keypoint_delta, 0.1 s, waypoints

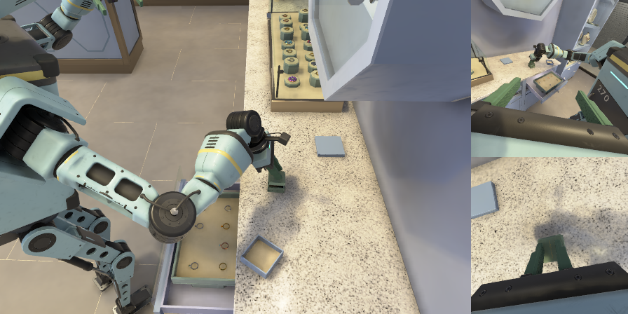R 106 742 642, 48 88 -4, -10 1 -99, 23. L -369 410 1058, 53 33 -78, -82 -4 -57, 110. Camera 1688, -2 72 69, 100 3 0

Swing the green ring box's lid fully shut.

R501506497497502498497502498 L500500500500500500500500500
